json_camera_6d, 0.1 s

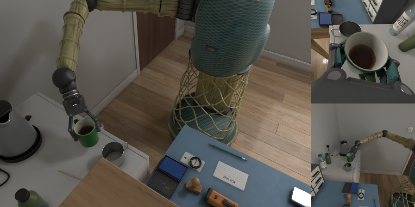R -270 117 885, 37 93 3, -87 36 -33, 77. Camera 838, 0 -67 -74
{"arm": {"position": [-0.270, 0.117, 0.885], "rotation": [0.316, -0.094, -0.944, -0.873, 0.362, -0.328], "gripper": 0.077}}

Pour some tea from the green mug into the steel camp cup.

{"arm": {"position": [-0.234, 0.109, 0.879], "rotation": [0.329, 0.040, -0.944, -0.893, 0.338, -0.297], "gripper": 0.068}}
